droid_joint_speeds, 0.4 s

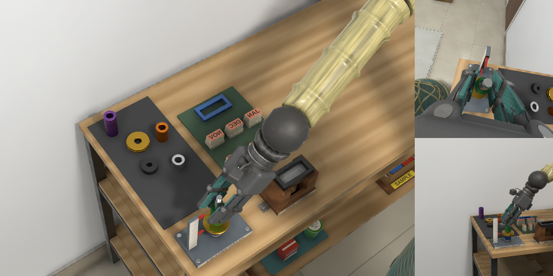R joints 116 21 70 128 83 35 31, 531 205 117, 8 59 -80, 99 -14 0, 29. Torso joints 533. Camera 102 615 1197, 44 -38 -82, -61 -79 4

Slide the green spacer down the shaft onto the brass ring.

[-0.02, 0.00, -0.01, 0.00, -0.03, -0.01, 0.01, 0.61, 0.000]
